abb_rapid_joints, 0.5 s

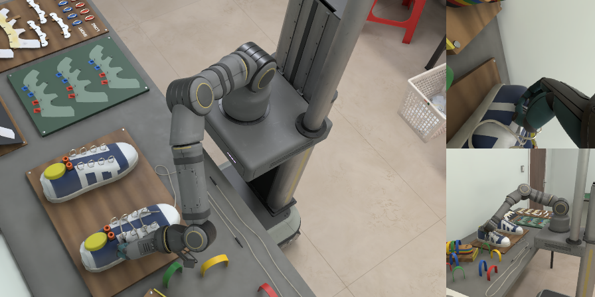R joints -10 64 43 85 70 -86 -93, 545 186 892, 16 -64 -75, 97 -3 24, 0, tips 14 33 90, 16 43 91, 6 37 55. Torso joints 577. Base. Camera 720 670 2103, -37 -41 -83, -82 56 9
MoveAbsJ [-10.1,64.1,43.2,85.0,70.0,-85.5,-93.3], vmax, fine, tool0;
g_MoveTo 0.0;
Set_thumb [13.9,32.7,90.1];
Set_index [15.9,43.1,91.2];
Set_middle [5.8,37.0,55.2];
Set_torso [577.0];
Set_base [0.0,0.0,0.0];

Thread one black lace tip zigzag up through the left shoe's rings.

MoveAbsJ [-8.5,65.2,44.6,83.5,72.7,-81.8,-98.9], vmax, fine, tool0;
g_MoveTo 0.5;
Set_thumb [13.8,31.5,90.4];
Set_index [15.9,44.2,91.5];
Set_middle [5.8,37.0,55.1];
